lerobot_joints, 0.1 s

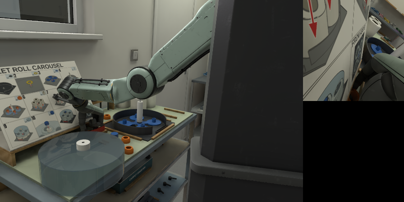R joints -72 40 45 -37 -87 96, 399 567 901, 1 0 -100, 93 -37 0, 19, tips 19 29 149, 20 82 150, 8 52 86, -13 48 76. Torso joints 773. Base. Camera -535 151 1342, 95 14 -27, 16 -99 5
{"j1.pos": -71.7, "j2.pos": 39.9, "j3.pos": 44.6, "j4.pos": -37.2, "j5.pos": -87.5, "j6.pos": 96.2, "grip.pos": 16, "thumb_x.pos": 19.3, "thumb_y.pos": 28.7, "thumb_z.pos": 148.6, "index_x.pos": 20.5, "index_y.pos": 81.8, "index_z.pos": 149.6, "middle_x.pos": 8.3, "middle_y.pos": 51.7, "middle_z.pos": 86.0, "ring_x.pos": -13.0, "ring_y.pos": 48.3, "ring_z.pos": 75.6, "t1.pos": 772.8, "forward.pos": 0.0, "left.pos": 0.0, "turn_left.pos": 0.0}

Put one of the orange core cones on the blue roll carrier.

{"j1.pos": -71.7, "j2.pos": 39.7, "j3.pos": 45.7, "j4.pos": -37.2, "j5.pos": -88.2, "j6.pos": 95.7, "grip.pos": 4, "thumb_x.pos": 21.3, "thumb_y.pos": 46.1, "thumb_z.pos": 144.6, "index_x.pos": 22.2, "index_y.pos": 64.9, "index_z.pos": 145.6, "middle_x.pos": 8.3, "middle_y.pos": 51.8, "middle_z.pos": 81.8, "ring_x.pos": -13.0, "ring_y.pos": 48.3, "ring_z.pos": 72.6, "t1.pos": 772.8, "forward.pos": 0.0, "left.pos": 0.0, "turn_left.pos": 0.0}
